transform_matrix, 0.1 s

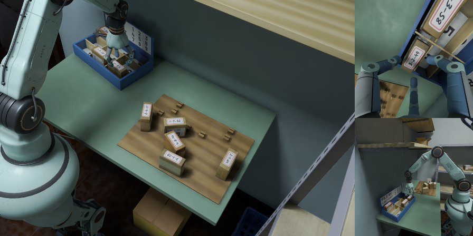R 500 43 123, -3 0 -100, 98 -19 -3, 62, tips 0 -39 147, 33 20 147, -34 20 147. Base. Camera -302 -671 1047, 57 28 -78, 53 -85 8
matrix: 0.186 0.982 -0.027 0.500 0.983 -0.186 0.000 0.043 -0.005 -0.026 -1.000 0.123; gripper: 0.062; thumb: 0.000 -0.039 0.147; index: 0.033 0.020 0.147; middle: -0.034 0.020 0.147
base: 0.000 0.000 0.000

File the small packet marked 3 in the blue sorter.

matrix: 0.168 0.985 -0.028 0.475 0.986 -0.168 -0.001 0.007 -0.005 -0.028 -1.000 0.140; index: 0.034 0.020 0.146; middle: -0.034 0.019 0.147
